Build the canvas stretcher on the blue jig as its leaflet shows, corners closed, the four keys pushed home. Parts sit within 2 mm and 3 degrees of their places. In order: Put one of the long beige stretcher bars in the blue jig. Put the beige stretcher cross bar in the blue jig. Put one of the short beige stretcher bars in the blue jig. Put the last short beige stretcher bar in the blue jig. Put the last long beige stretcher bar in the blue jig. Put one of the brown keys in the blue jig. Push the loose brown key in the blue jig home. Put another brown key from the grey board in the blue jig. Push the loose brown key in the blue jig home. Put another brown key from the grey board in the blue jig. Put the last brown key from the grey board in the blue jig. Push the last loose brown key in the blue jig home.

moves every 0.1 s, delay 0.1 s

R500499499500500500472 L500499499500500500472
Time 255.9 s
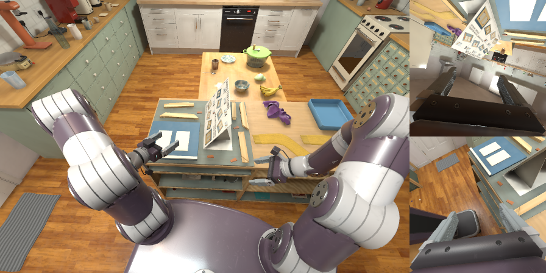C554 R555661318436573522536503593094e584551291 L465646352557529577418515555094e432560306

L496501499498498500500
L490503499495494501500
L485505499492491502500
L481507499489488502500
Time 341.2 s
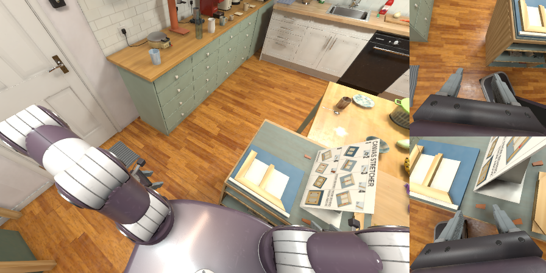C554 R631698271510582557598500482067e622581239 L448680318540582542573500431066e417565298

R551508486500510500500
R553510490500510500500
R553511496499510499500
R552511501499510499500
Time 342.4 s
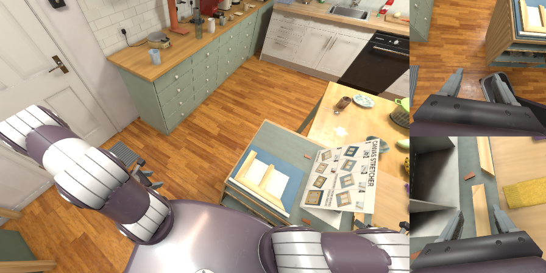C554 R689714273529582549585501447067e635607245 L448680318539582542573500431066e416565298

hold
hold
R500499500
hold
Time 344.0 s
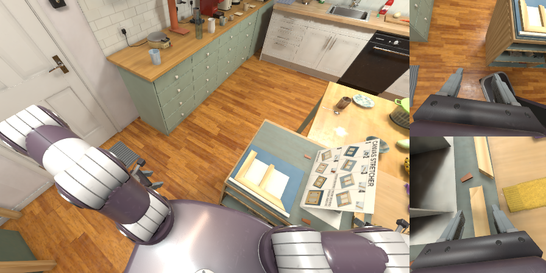C554 R692718275530583548584500445063e635613248 L448680318540582542573500431066e417565298

R500515502
R499509500
R499504499
hold
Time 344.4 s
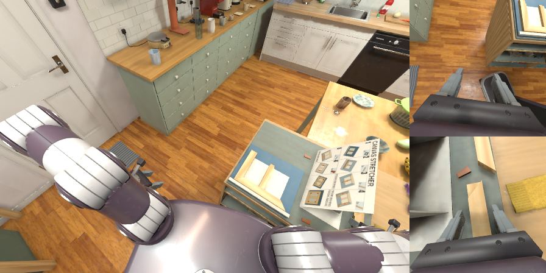C554 R692725276531583547584500445063e634620248 L448680318539582542573500431066e417565298

hold
R499499500500500500460
R499499500500500500460
R499499500500500500460
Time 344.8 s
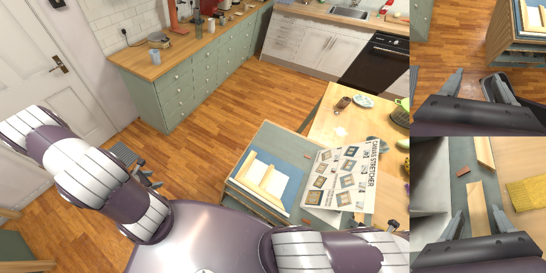C554 R692726276531583547584500445055e634620248 L448680318539582542573500431066e417565298

R499499500500500500490
R499499500500500500490
R499499500500500500490
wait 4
R499486500
R497473500500501500500
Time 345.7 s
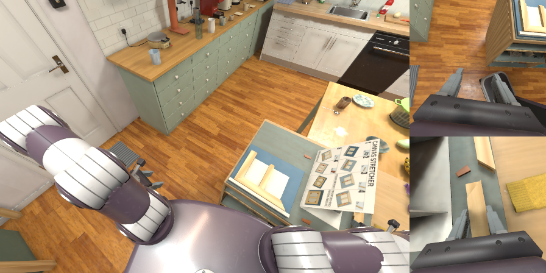C554 R692726276531583547584500445040e634620248 L448680318539582542573500431066e417565298

R488468496500502500500
R477469491500504500500
R465473485500506501500
R457479482500507501500
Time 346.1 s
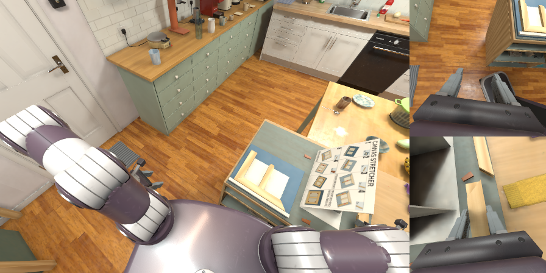C554 R687714274534582546581499442040e634605247 L448680318539582542573500431066e416565298

R454483482500507501500
R454485482500507501500e486473489 Le501500500
R454485481500508500500e486475488 Le502500500
R454484481500508500500
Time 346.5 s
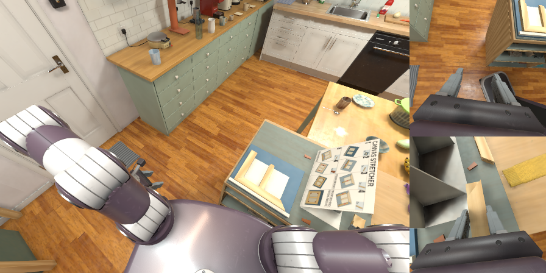C554 R668706266538582542574500433040e627591243 L448681318540582542573500431066e417565298

R453484481500508501500
R453484481500508501500
R454485481500508501500
R455485481500508500500
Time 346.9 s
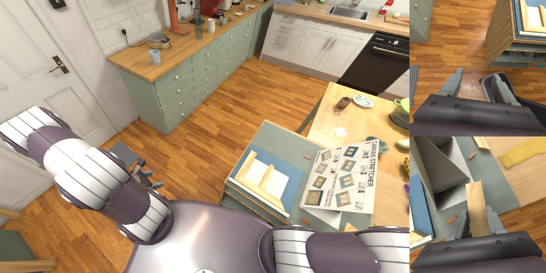C554 R648699258543582537565500424040e619582237 L448681318539582542573500431066e417565298

R458486483500508500500
R463487485500507501500
R472491488500505501500
R482494493500503500500e485495491
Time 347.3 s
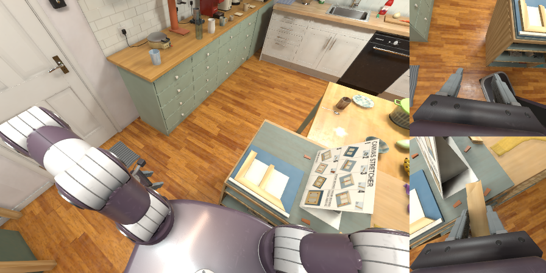C554 R630692250547582531555500417040e611576230 L448681318539582542573500431066e417565298

R491497497e489497497
Re496499500
hold
hold
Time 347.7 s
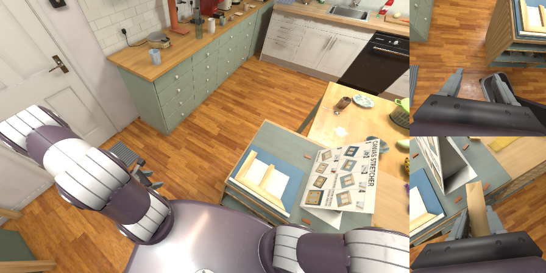C554 R625690248548582530553500415040e607574227 L448680318540582542573500431066e418564298

hold
hold
R501500500
hold
hold
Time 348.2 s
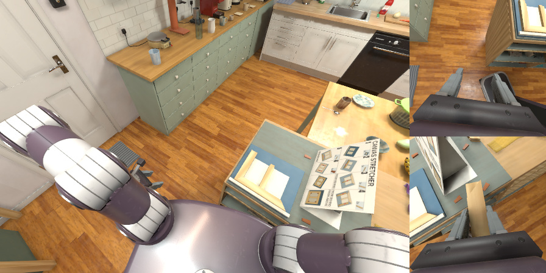C554 R625690248548582530553500415040e607574227 L448680318540582542573500431066e418564298

hold
B498501505
B492503519
B484506536
B479509549
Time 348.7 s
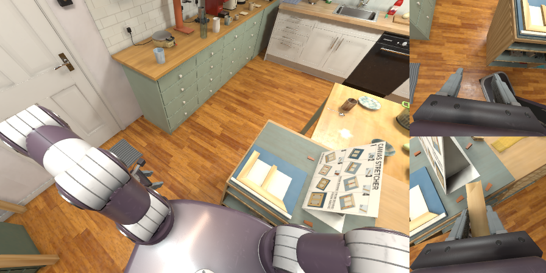C554 R625691248548583530553500415040e606574225 L448680317539582541573500431066e418564298

B477509552
B479508548
B485506535
B493503517
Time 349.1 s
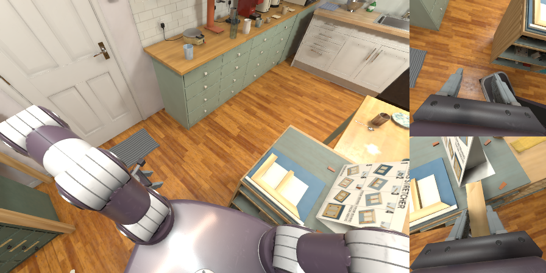C554 R626690249548582530553500415040e608574228 L449680318540582542573500431066e420564301

B499500510
B502498517
B502496529
B503495542
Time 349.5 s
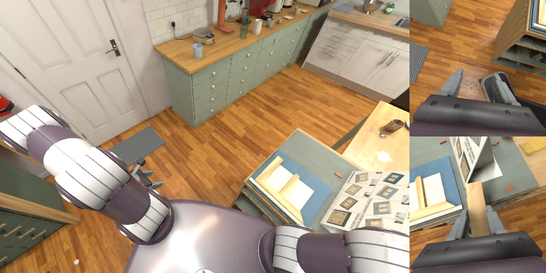C554 R625690248548582530553500415040e606574226 L448680318539582542573500431066e418564298

B503495553
B504494562
B504493568
B505493572
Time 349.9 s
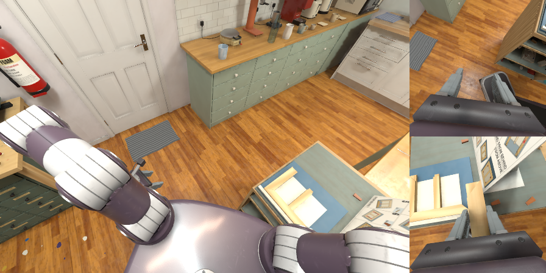C554 R626690249548582530553500415040e606574225 L448680318540582542573500431066e419564300

B505493573
B505493572
B504493568
B504493564
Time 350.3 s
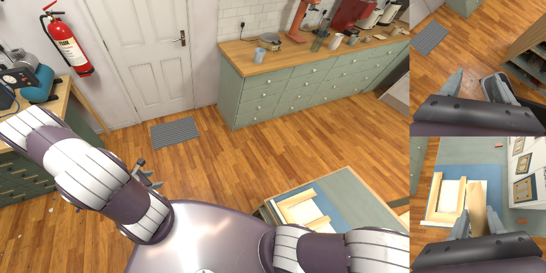C554 R625690248548582530553500415040e606574224 L448680318540582542573500431066e419564300

B503495554
B503496543
B502497532
B501498519
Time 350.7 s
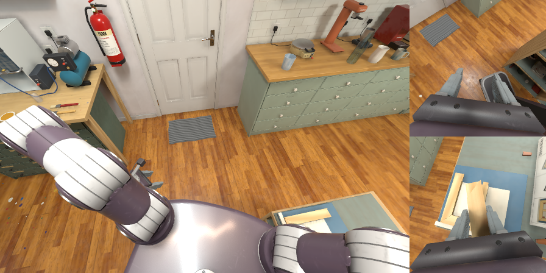C554 R625690248548582530553500415040e606574226 L448680318540582542573500431066e418564299

hold
hold
R508505493500503500500 B500500500
R518511486500506500500
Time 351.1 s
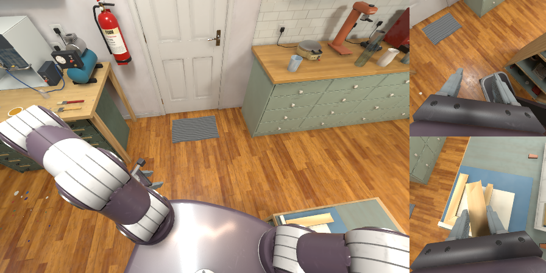C554 R626691248548582530553500415040e607574227 L448680318540582542573500431066e418564298

R527517481500508500500
R533520476500511500500
R534521474500512500500
R535521474499512500500
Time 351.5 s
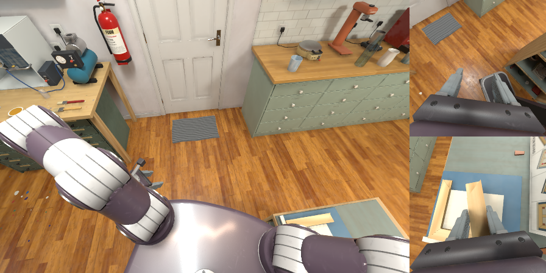C554 R638699239552582524541501409040e611581224 L448680318540582542573500431066e418564298

R534521474499512500500
R534520474499512499500
R532518476499511499500
R527516479500509500500
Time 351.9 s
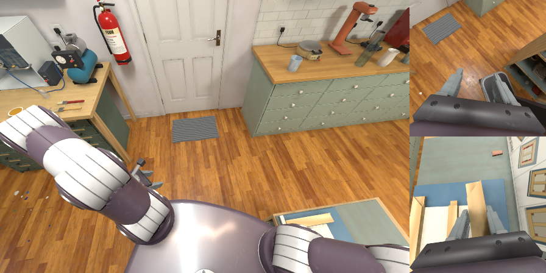C554 R654709227555582514524500403040e616591222 L448680318540582542573500431066e418564298

R520512484500507500500
R513507490499505499500
R507503495499503500500
R503501498500502500500
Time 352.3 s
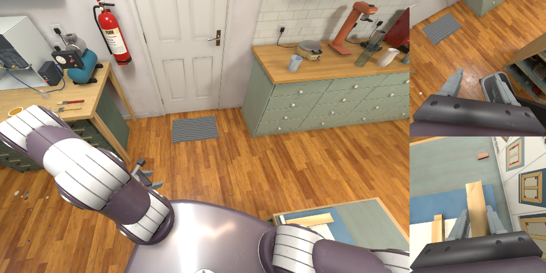C554 R662714221557582509515500401040e619598220 L448680318540582542573500431066e417564298

R501500499
hold
hold
hold
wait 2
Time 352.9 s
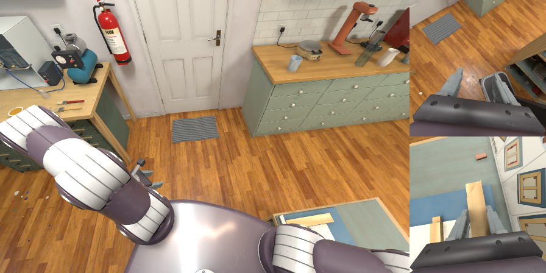C554 R662715220557582508514500401040e619599220 L448680318540582542573500431066e418564298

hold
hold
R499499501
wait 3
R501508497
R502517495500501500500
R500518496
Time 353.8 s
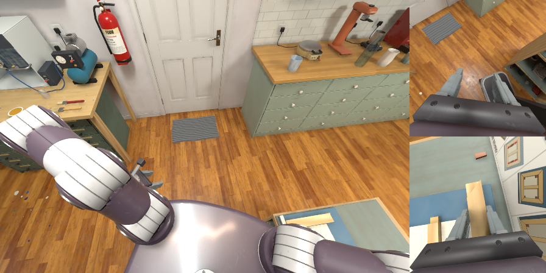C554 R663717220557582508514501401040e619600220 L448680318540582542573500431066e418564298

R498513498
R494507499
R491502500
R490501500
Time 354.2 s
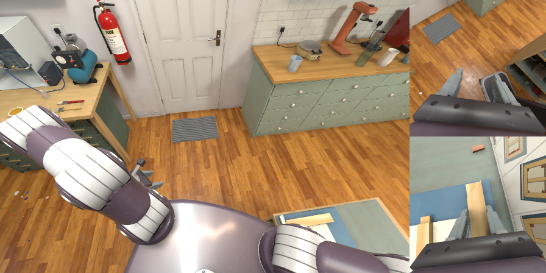C554 R662722219557582508513500401040e619606219 L448680318539582542573500431066e417564298

R493501500
R496501500
hold
hold
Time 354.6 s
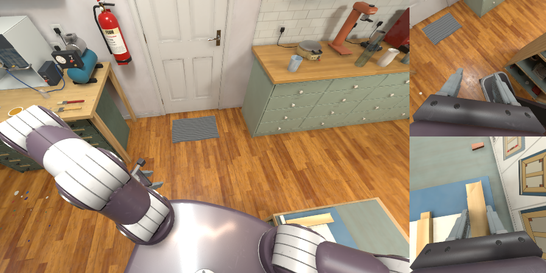C554 R660722218557582508513500401040e619606218 L448680318540582542573500431066e418564298

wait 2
R493501500
R488500499
R487500499
R487500500500500501500
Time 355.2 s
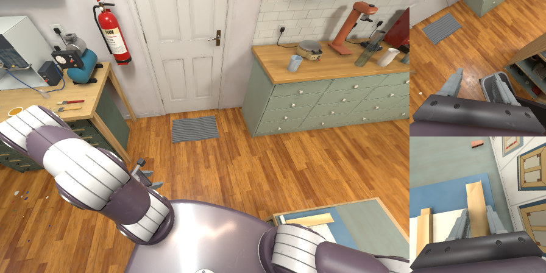C554 R656722218557582508513500401040e617606217 L448680318539582542573500431066e418564298

R489500500
R492500500
R494500500
R496500500
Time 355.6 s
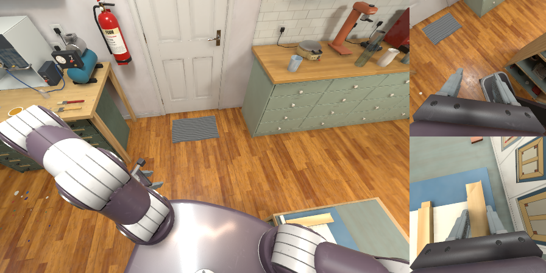C554 R652722218557582508513500401040e616605216 L448680318540582542573500431066e418564298

R498500500
R499500500
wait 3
R499500500500500500515
R499500500500500500513
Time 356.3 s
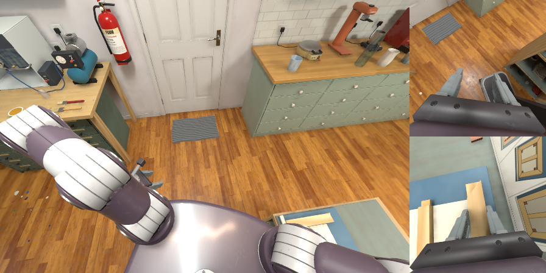C554 R652722218557582508513500401040e616605215 L448680318540582542573500431066e418564298

hold
hold
R500492501
R500480501
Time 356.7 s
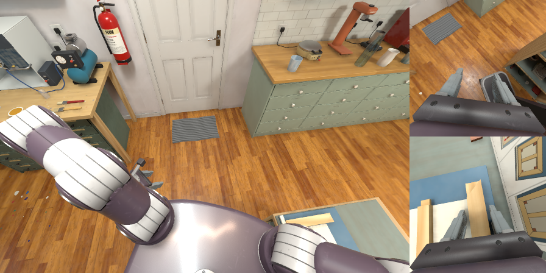C554 R651722218557582508513500401053e615605215 L448680318540582542573500431066e418564298

R501468505500500500513
R503458510
R505454517
R507455524
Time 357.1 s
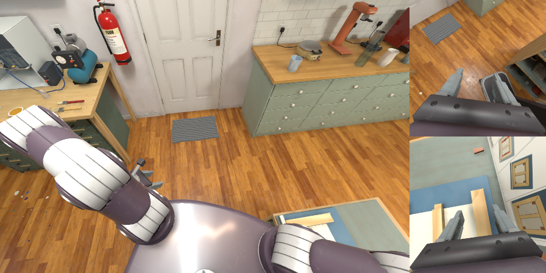C554 R652709219557582507513500401066e614592218 L448680318539582542573500431066e418564298

R508457527
R508458527
R508459526
R508461524501500501500
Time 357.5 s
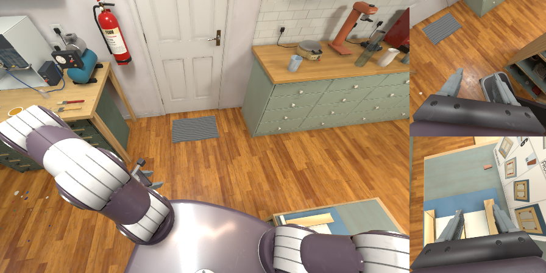C554 R656690230557582507513499401066e611574230 L448680318539582542573500431066e418564297

R506467521
R504478514
R503488508e498491505
Re501497501
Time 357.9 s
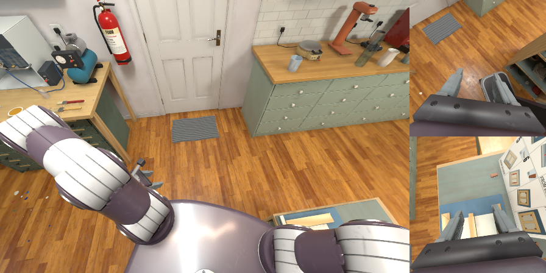C554 R658676238556582507512500401066e606562238 L448680318540582542573500431066e418564297

hold
hold
hold
B498499501
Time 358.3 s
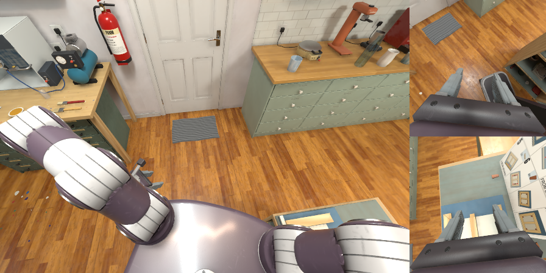C554 R659676239556582507513500401066e606561238 L448681318540582542573500431066e417565298

B492497505
B483494510
B473491515
B465488519
